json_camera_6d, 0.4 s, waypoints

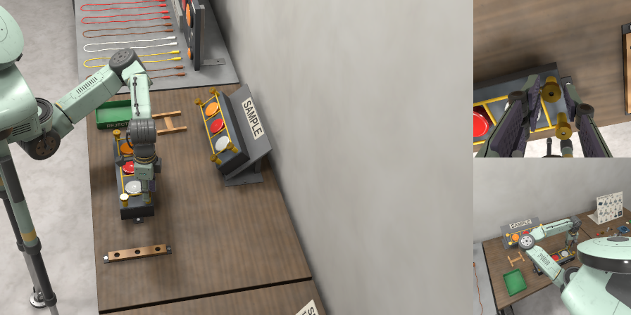R -274 104 1766, -6 72 69, -4 69 -72, 31. Base. Camera 1423, 6 -72 -70
{"arm": {"position": [-0.274, 0.104, 1.766], "rotation": [0.997, 0.074, 0.012, -0.043, 0.693, -0.720], "gripper": 0.031}, "base": [0.000, 0.000, 0.000]}

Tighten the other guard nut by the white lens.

{"arm": {"position": [-0.274, 0.104, 1.766], "rotation": [0.587, -0.539, 0.604, 0.808, 0.446, -0.386], "gripper": 0.031}, "base": [0.000, 0.000, 0.000]}
